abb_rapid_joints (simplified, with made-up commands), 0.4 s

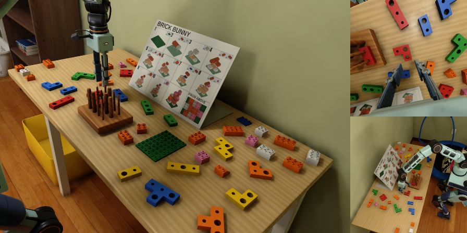R joints -27 51 20 79 -19 54 46, 488 370 69, -1 0 -100, -7 100 0, 43. Torso joints 294. Base. Camera 119 -584 539, 52 67 -53, 81 -58 7
MoveAbsJ [-26.5,50.9,19.8,78.8,-18.5,54.0,46.5], v10, fine, tool0;
g_MoveTo 42.7;
Set_torso [293.9];
Set_base [0.0,0.0,0.0];

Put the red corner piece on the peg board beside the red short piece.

MoveAbsJ [-27.1,53.4,18.9,78.9,-19.1,51.4,46.9], v80, fine, tool0;
